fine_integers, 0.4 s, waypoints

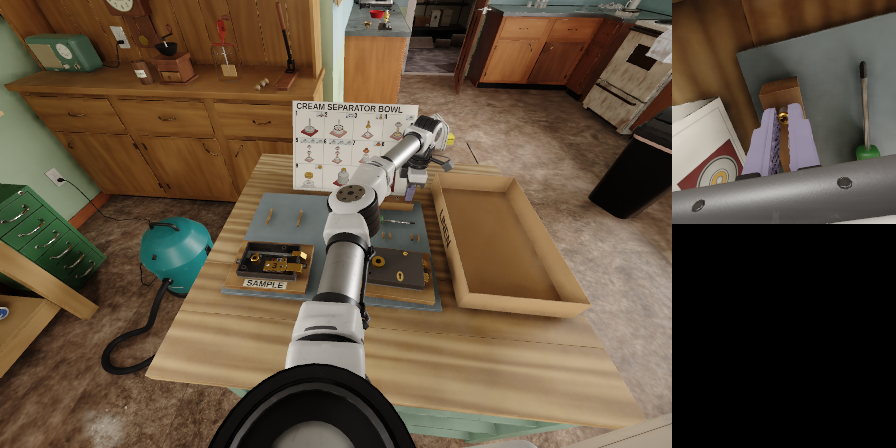R 830 -384 65, 0 0 -100, -95 30 0, 10. Base. Camera 248 -17 613, 67 -14 -73, -21 -98 0
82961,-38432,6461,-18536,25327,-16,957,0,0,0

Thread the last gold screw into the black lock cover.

82245,-37819,9773,-19605,24504,-23,39,8,-3,0
